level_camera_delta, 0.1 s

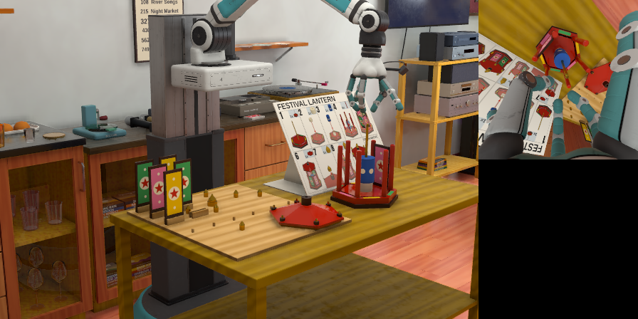R 379 324 1974, -6 100 -5, -91 -8 -40, 34, tips 0 -25 147, 112 -37 129, 15 20 147, -15 20 146, -113 -37 129. Base. Camera 605, 0 24 97, 100 0 0

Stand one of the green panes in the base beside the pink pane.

R452481486499515499500i500500501m500499499r500500500l500500500 B500500500
